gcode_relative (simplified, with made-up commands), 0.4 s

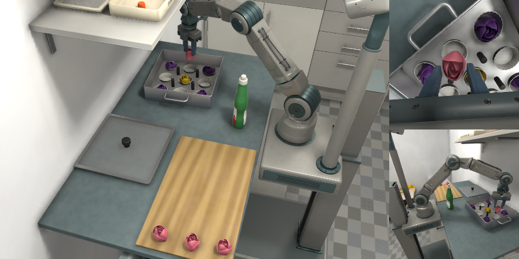R 592 -294 1101, 0 0 -100, -86 50 0, 41. Base. Camera 157 1193 2118, 19 -68 -70, -96 -26 0

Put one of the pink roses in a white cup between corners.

G91 G1 X0.8 Y-0.7 Z-20.1 A0.0 B0.0 C0.0 S39.8
